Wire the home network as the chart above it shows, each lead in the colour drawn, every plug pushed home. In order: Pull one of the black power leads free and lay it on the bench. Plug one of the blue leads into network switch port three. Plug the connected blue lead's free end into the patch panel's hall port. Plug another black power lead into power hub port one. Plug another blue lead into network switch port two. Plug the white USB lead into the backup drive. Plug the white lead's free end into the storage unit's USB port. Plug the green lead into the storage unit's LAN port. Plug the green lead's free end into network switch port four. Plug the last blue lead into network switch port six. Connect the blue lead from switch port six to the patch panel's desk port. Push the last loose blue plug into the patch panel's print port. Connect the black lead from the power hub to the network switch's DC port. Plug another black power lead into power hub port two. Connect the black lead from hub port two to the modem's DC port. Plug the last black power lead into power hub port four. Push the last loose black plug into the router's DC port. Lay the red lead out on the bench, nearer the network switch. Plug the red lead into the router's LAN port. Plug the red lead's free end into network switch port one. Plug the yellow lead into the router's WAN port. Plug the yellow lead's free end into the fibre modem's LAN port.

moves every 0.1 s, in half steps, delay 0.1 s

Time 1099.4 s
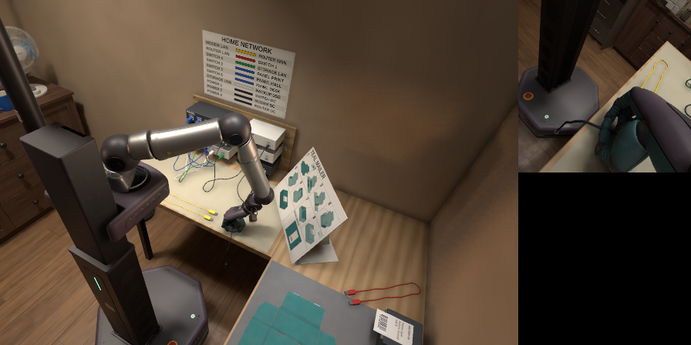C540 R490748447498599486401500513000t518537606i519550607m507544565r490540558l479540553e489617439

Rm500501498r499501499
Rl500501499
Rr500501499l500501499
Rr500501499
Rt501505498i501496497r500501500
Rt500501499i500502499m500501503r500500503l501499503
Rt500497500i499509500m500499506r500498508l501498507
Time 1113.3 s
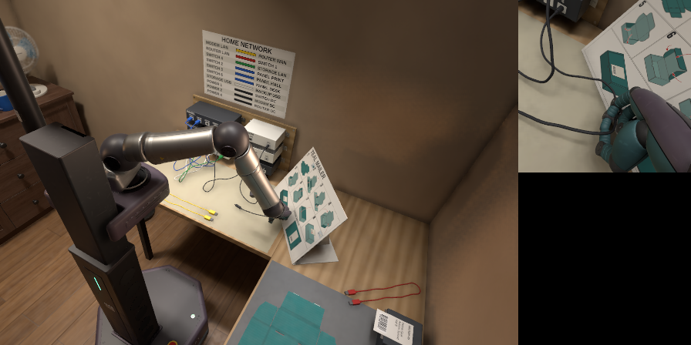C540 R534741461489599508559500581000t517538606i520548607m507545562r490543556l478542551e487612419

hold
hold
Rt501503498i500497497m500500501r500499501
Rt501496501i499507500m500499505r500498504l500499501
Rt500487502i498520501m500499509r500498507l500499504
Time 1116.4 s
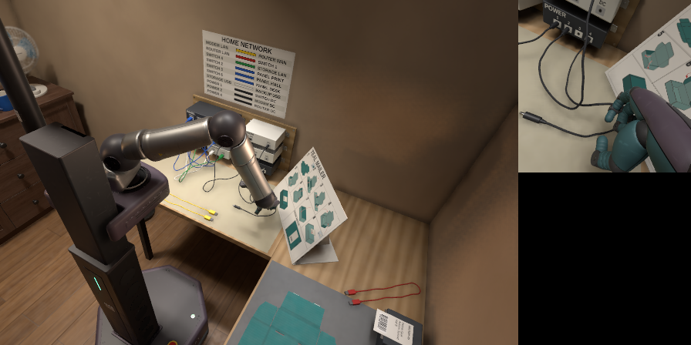C540 R515733472477596513550500587011t517528606i517565607m506543574r490540566l479540559e485605422

R424534541509484516500t501500500i500499500m501500500r500501500l500499500
R454552525506488513500t500503499i500497499m500500499r500500499l500500499
R478546510t500501501i500502501m500500501r500500501l500500501
hold
hold
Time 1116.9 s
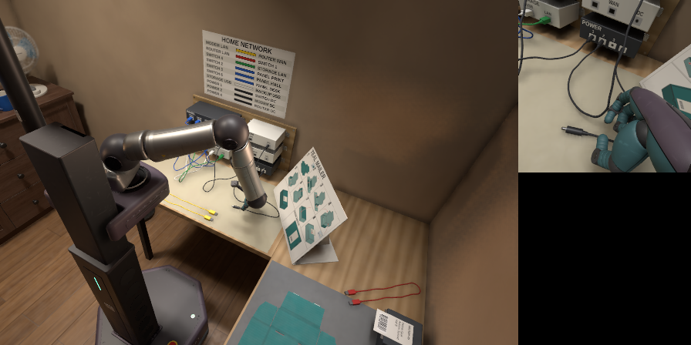C540 R503741479466593515542500591009t517529606i518564608m506543574r490540566l478539559e488612424

hold
hold
hold
R477504506500490500500
R458512512500480500500
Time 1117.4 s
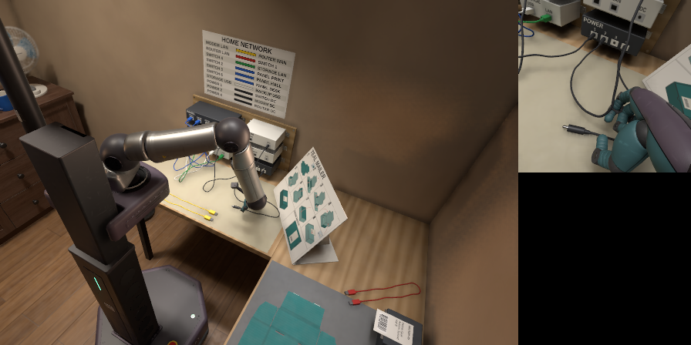C540 R503741479466593515541500591010t517529607i518565608m506543574r490540566l478539560e488612425

R445524519500472500500
R448532519500474500500
R465536512500482500500
R480534506
R491524501
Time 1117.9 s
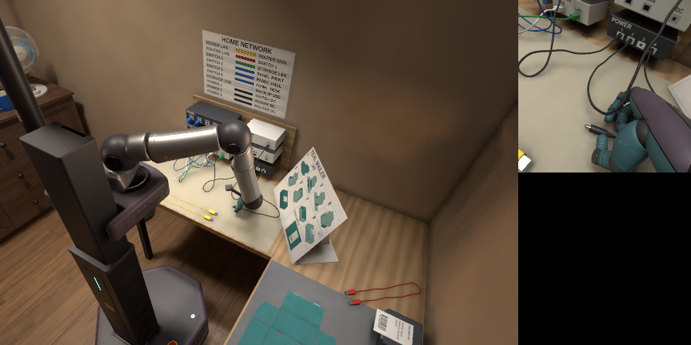C540 R494747482464593510527500596010t517529607i518565608m506543574r490540566l478539560e490618428

hold
hold
R499500498
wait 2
Rt500505500i500495500
hold
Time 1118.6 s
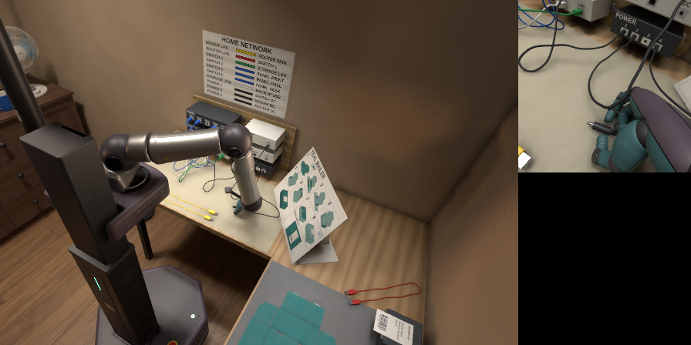C540 R494749482464593510527500596009t517530607i518564608m506543574r490540566l478539560e490619428

Ri500495500
Rt500502500i501494500
hold
Rt500502500i501494500
Rt500499499i500498499r500500499l501500499
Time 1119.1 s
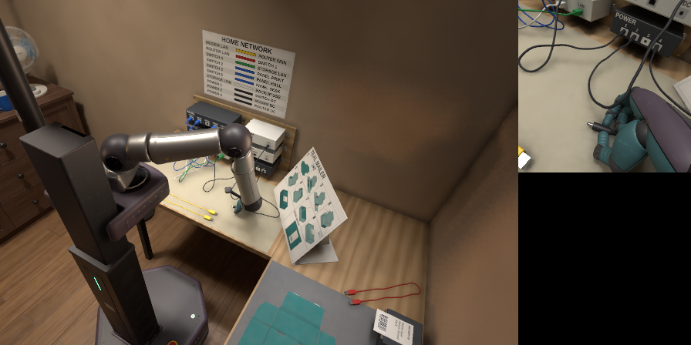C540 R494749482464593510527500596001t517534607i519557609m506543574r490540566l478539560e490619428

Rt501502498i501497497m500500498r500500497l501500498
Rt501505496i501495495m500500497l501500497
Ri501496497m500500497r500500497
Rt501506498i501494498m500500497r500500497l500500497
Rt500505498m500500497r500500497
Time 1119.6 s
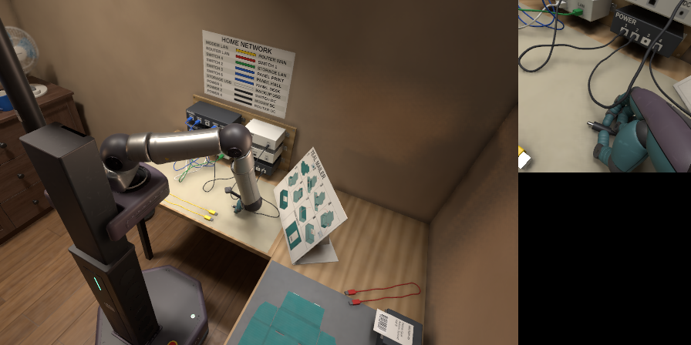C540 R494749482464593510527500596000t518535606i519556608m506543570r490540562l479539556e490619428

Rt500506498m500500497r500500497l500500498
Rm500500497r500500497l501501498
hold
Rm500500497r500501497l500501498
R497494499t501508496i501492495
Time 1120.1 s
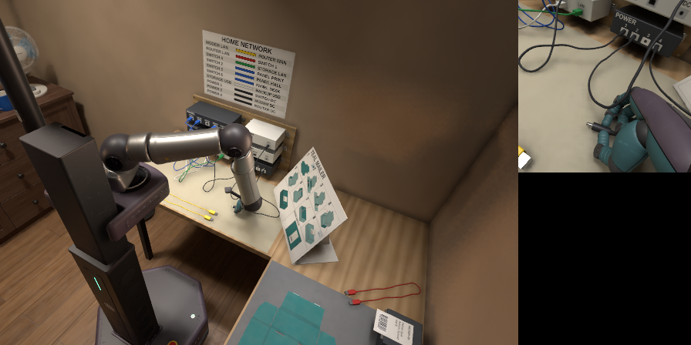C540 R494749482464593510527500596000t518535606i519556608m506544566r490540558l479541553e490619428

R497470499500502500500t501513493i502487492m500501498r499501499
R499444498497508499500t502517490i503484489r499502499l500501499e483442504
R501426497492522503500m500501499
R505422497486534505500t501514493i502487492m500501499r500501499l500501499
R511428495483542507500t500509496i501491495m500501498r500501499
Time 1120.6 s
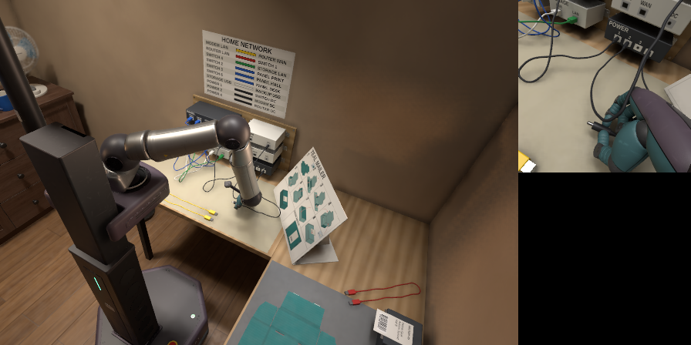C540 R494740481463593510535504593000t518535606i519556608m506545564r490542557l478542551e487609428

R515432494483546507500t500510495i501490494l500500499
R519438492482546510500t501511494i502488493
R520440491484546511500t501510495i502489494
R524442488485546513500t501508496i502491495
R526442492486548512500
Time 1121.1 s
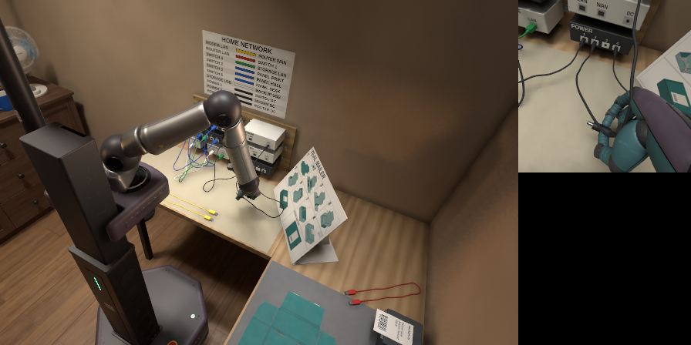C540 R498727480460591511562518576000t518535606i519556609m506546562r490543556l478542551e480594432

R526444489486548512500
R528444491487546514500
R529444492489546515500
R530446494490546517500
R534448500490548517500
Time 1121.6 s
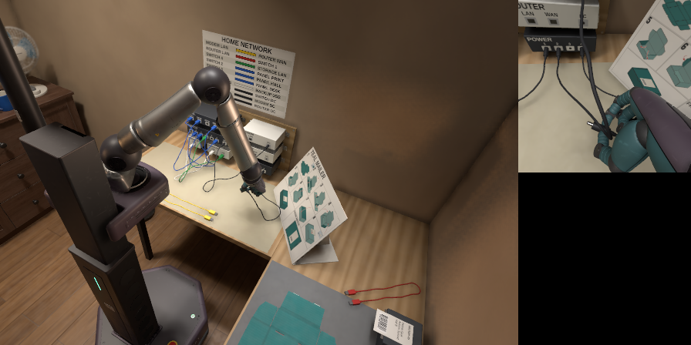C540 R504716479456588517581531550001t518535606i519556609m506546562r490543556l478542551e471583443

R536452507491548518500
R540458519493548517500
R538468527494548519500
R538482537495546518500
R535494544496546519500
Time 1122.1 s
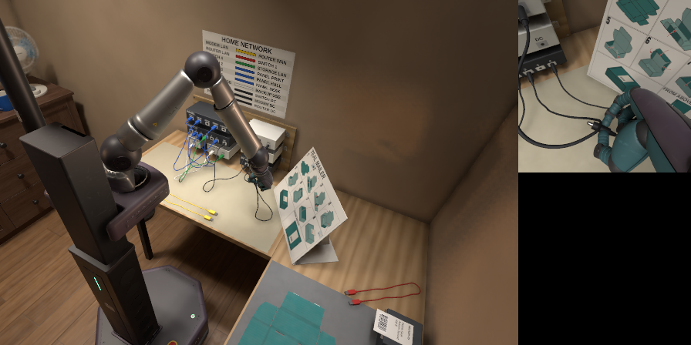C540 R512708483452583528588544520001t518535606i519556609m506546562r490543556l478542551e464580457

R531504549496548519500
R528510551499548520500
R524514552501548519500
R524516552503548518500
R520516554503548518500
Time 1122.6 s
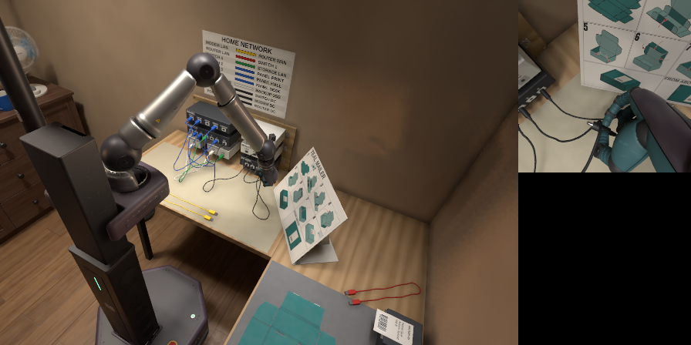C540 R518710494453577543583556491001t518535606i519556609m506546562r490543556l478542551e463587470

R520516557504548519500
R517518566505546518500
R515520577507544517500e492546555
R504522597505532511500
R496522610505520507500
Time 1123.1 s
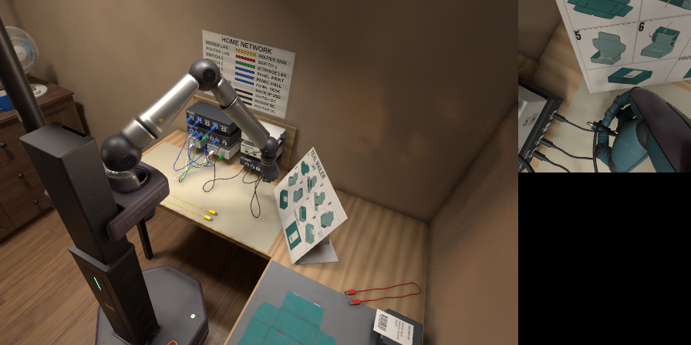C540 R522714509460570559569566469001t518535606i519556609m506546562r490543556l478542551e461595480

R485518608
R482514590
R485506559500500500500
hold
hold
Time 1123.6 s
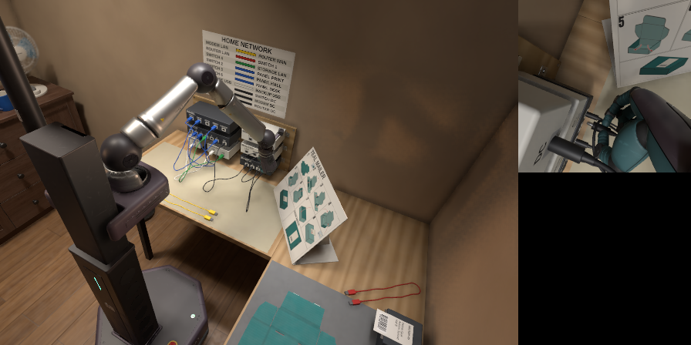C540 R520716526461569561567567467001t518535606i519556609m506546562r490543556l478542551e457601489

R499500498
hold
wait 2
R499498496495498503500
R497498492491496504500
R498498490486494507500
